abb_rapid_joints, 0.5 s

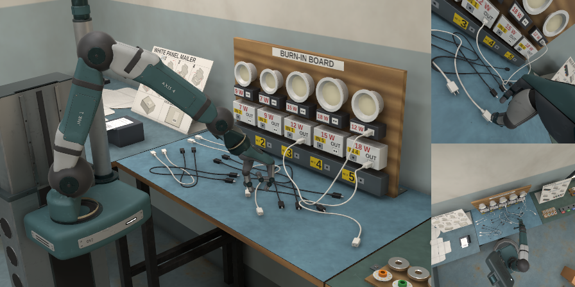R joints -53 13 119 14 -4, 354 406 77, 1 -7 -100, 56 83 -5, 14, tips 16 26 124, 15 68 125, 6 43 74. Torso joints 473. Base. Camera 1307 -676 802, -67 64 -38, 71 70 -5
MoveAbsJ [-52.6,12.5,119.3,13.9,-4.4], vmax, fine, tool0;
g_MoveTo 14.4;
Set_thumb [15.7,26.2,124.4];
Set_index [15.3,68.2,125.2];
Set_middle [6.1,43.0,73.9];
Set_torso [473.4];
Set_base [0.0,0.0,0.0];

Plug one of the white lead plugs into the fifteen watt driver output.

MoveAbsJ [-49.4,19.2,106.7,39.5,42.0], vmax, fine, tool0;
g_MoveTo 14.5;
Set_thumb [15.6,26.3,124.4];
Set_index [15.1,68.1,125.2];
Set_middle [5.8,43.0,73.3];
